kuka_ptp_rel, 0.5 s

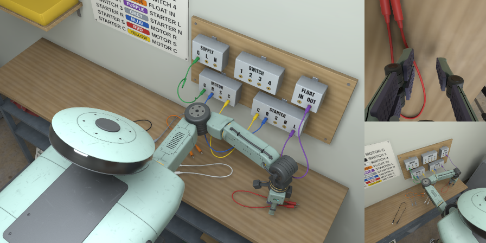R joints -8 92 83 112 -94 -95 -34, 535 -343 48, 0 -1 -100, -94 -34 0, 31. Torso joints 621. Base. Camera -238 -488 1410, 52 37 -77, 56 -83 -1

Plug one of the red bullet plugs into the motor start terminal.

PTP_REL {A1 -0.89, A2 -0.55, A3 0.56, A4 -7.73, A5 1.31, A6 -0.10, A7 8.71}
